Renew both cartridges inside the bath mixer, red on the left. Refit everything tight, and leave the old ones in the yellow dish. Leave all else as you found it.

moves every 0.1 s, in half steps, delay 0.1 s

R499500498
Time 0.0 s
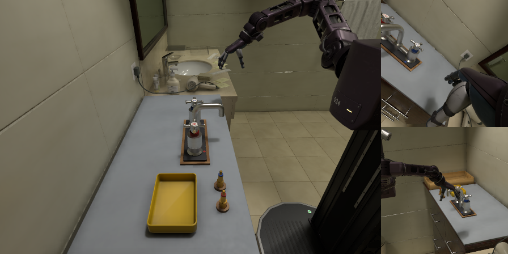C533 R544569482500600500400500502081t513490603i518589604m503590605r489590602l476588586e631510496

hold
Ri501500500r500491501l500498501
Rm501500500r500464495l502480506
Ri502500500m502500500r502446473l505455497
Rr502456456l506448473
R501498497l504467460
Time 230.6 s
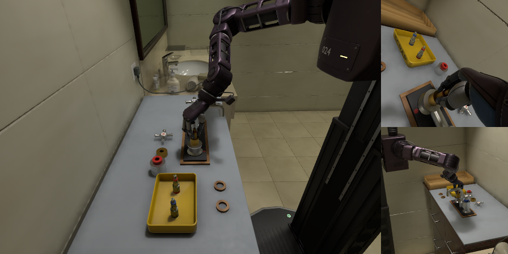C533 R501598393501600498409500459010t513528605i521550606m506550605r492535551l482534546e533522462

R498442497t500481500i500520500m500520500r500500502
R473430498501512502500m500516500e490452499
R447442498501524502500r500499503l501499503
R422488499503534501500
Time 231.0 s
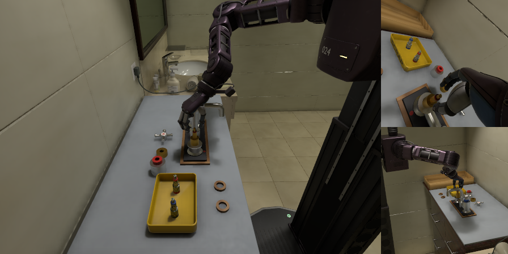C533 R499590393500600499408500462043t513512605i521567606m506568606r492534553l482534547e533517463

R412536498502536499500i499501500
R413572500500536500500l500500501
R422584499499532503500
R437582501501526502500
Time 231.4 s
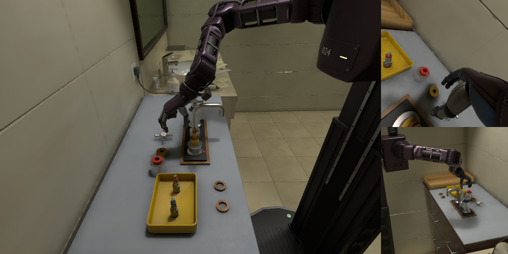C533 R483593393501600500401501484050t513508605i520571606m506571605r492533555l482533550e527519454

R451572500501522502500
R467558499501516502500
R480544498499510503500
R492526498
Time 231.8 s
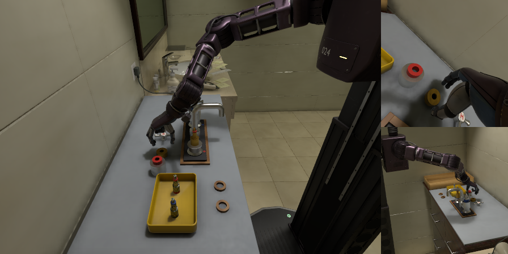C533 R472608394501600500400501499050t513508605i520571606m506571605r492533555l482533550e525529444

hold
hold
hold
hold
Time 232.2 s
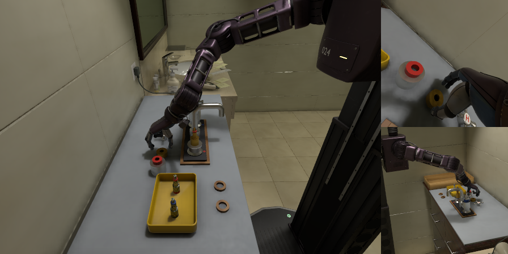C533 R470611394500600500400500501051t513508605i520571606m506571605r492533555l482533550e526531442

hold
R502514499
R502530499
R502534499
R502528499
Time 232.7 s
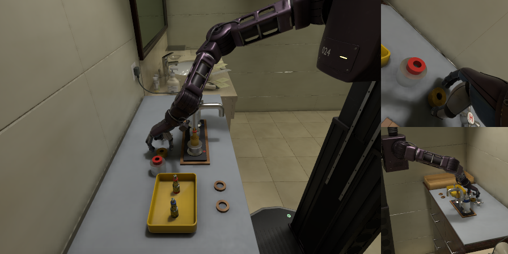C533 R470615394500600500400500501051t513508605i520571606m506571605r492533555l482533550e526533441

R502516499
hold
R503500498
hold
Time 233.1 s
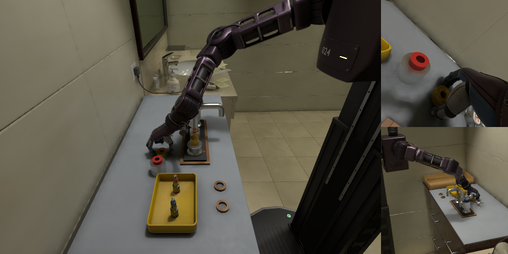C533 R470618394500600500400500501051t513508605i520571606m506571605r492533555l482533550e526535440

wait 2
Rt500504500i500496500m500495500
hold
R501498497t500504500i500496500m500495500
Rt500504500i500495500m500495500
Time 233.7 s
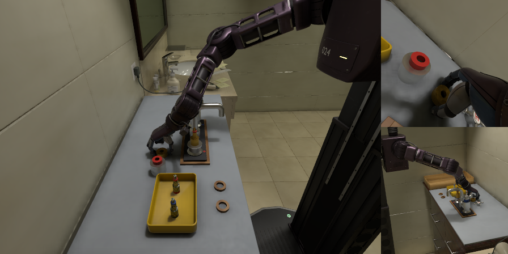C533 R471618394500600500400500501047t513509605i520569606m506568606r492533555l482533550e526536440

Rt500504500i500495500m500494500
Rt500504500i500494500m500495500
Rt500504500i500494500m500499500
Rt500499500i500497500
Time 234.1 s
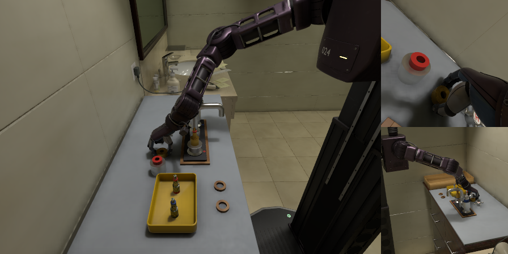C533 R470618394500600500400500501036t513513605i520563606m506562606r492533555l482533550e526536439

Rt500505499i500498499m500497499
Rt500510498i500496499m499494498r500501498l500500498
R502498499r500500497
R502490499i499495499l501500498
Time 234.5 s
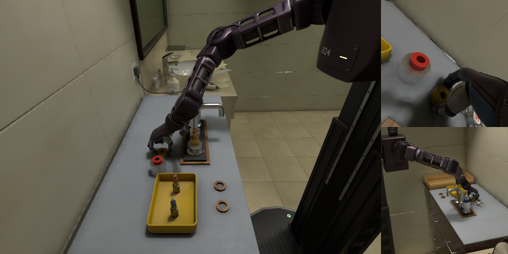C533 R470618394500600500400500501035t513514605i520561605m506561605r492534555l482533550e526536439

R503480498t501509499m500495499r500500498l501500498
R513456499502492499500t501510499r500500498
R525434499504482495500r500500498l500500498
R544414499504470491500t501511498i500495499m500495499r499500498l500500498
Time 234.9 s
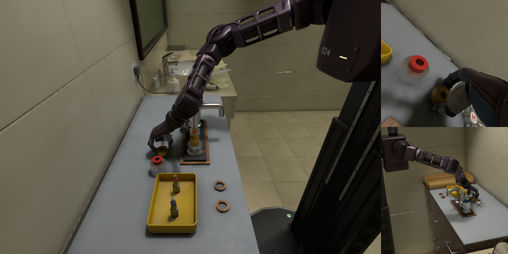C533 R471614393500600500400500500034t513514605i520561605m505561605r492534552l483533547e526533441

R559404496503458486500t501512498i500494499m500494498r499500498e500414554
R569398497504452483500t501513498r500500498l500500498e505406553
R573402497503448482500i499493499r500501498l500501498e510410546
R578422496502446480500e515422543
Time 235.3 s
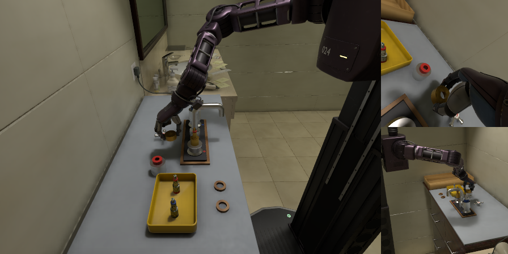C533 R481596393507600503403507475034t513515605i520561605m505561605r492533549l482533545e526518452

R578444496500444481500
R571482496500452481500
R556510496499460484500
R536532497500476488500
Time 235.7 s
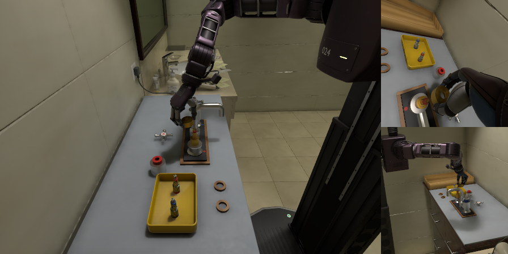C533 R496585393516598508419518444034t513515605i520561605m505561605r492534548l482534543e529506458

R515534498r500501499l500501499
R503524498
hold
hold
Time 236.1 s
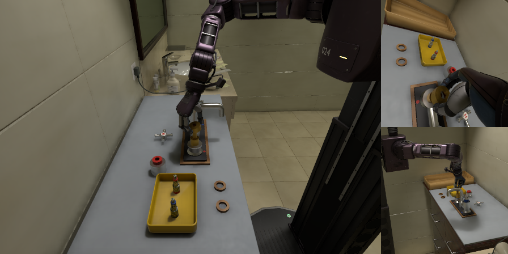C533 R500591393520597510427522435034t513515605i520561605m505561605r492535547l482535543e529508458

hold
hold
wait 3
R502508496497500499500
R501516497
